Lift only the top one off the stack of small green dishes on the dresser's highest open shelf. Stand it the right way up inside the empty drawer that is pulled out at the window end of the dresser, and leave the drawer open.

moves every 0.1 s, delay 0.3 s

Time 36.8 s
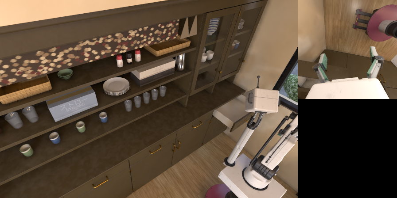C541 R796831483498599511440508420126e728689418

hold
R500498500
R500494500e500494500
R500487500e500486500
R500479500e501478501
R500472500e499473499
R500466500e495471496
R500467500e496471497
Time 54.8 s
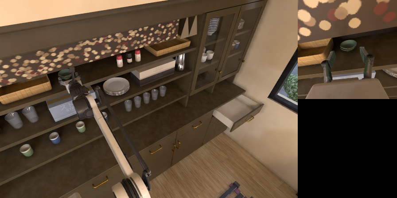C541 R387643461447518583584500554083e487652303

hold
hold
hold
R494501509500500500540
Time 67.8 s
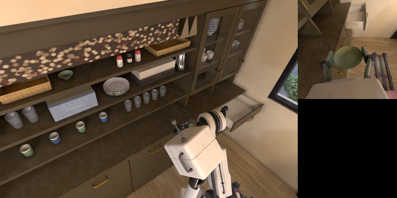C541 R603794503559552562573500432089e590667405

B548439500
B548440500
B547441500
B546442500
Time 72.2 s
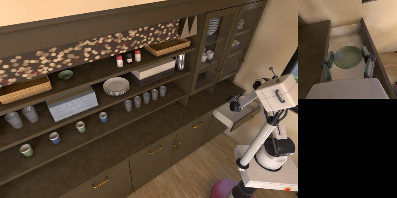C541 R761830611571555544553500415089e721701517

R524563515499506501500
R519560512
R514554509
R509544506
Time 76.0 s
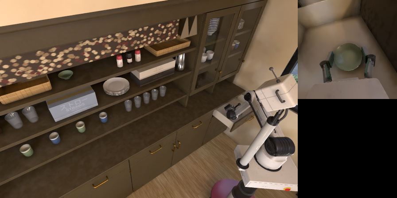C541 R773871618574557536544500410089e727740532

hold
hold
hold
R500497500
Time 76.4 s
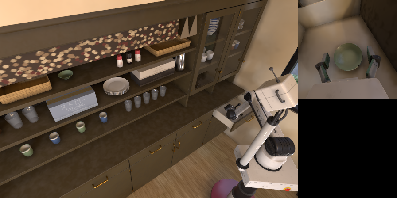C541 R773871618574557536544500410126e727740532

R497489498
R494476496
R490461493500500501500
R487449491499500501500
R484441489498499503500
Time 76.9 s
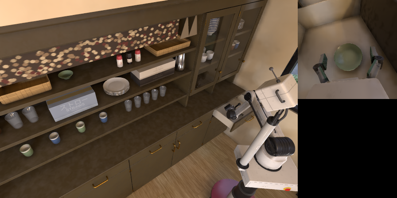C541 R772870618574557536544500410126e727737532

R482438488497498505500
R481437487496496507500
R481438486494495510500
R480439487493494512500
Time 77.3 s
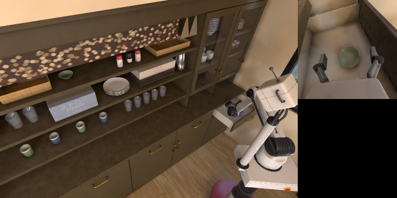C541 R768853616572559536545500411126e725719526

R481444487493494512500
R484454489493494511500
R488467492495495509500
R493481496
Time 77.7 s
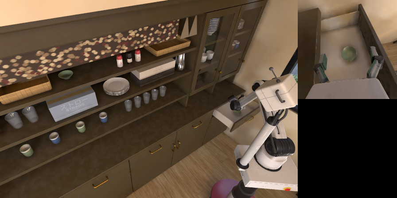C541 R761833611563569535549500413126e725696515

hold
R499498500
hold
hold
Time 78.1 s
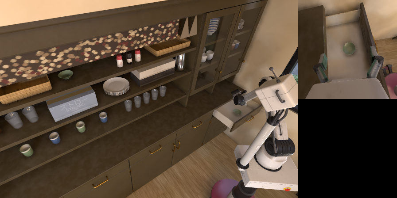C541 R757823609554577535554500416126e726687508

hold
hold
hold
hold
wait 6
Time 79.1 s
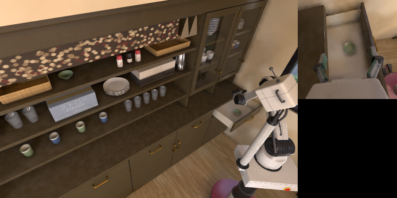C541 R757822609554577535554500416126e726687508

hold
hold
hold
hold
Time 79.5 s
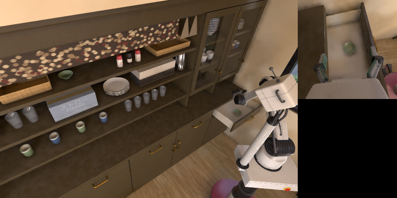C541 R757822609554577535554500416126e726687508

hold
hold
hold
hold
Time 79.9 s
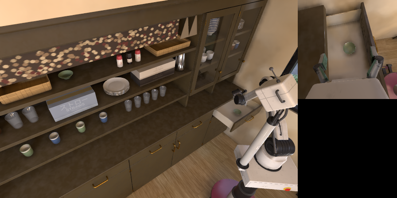C541 R757822609554577535554500416126e726687508

done
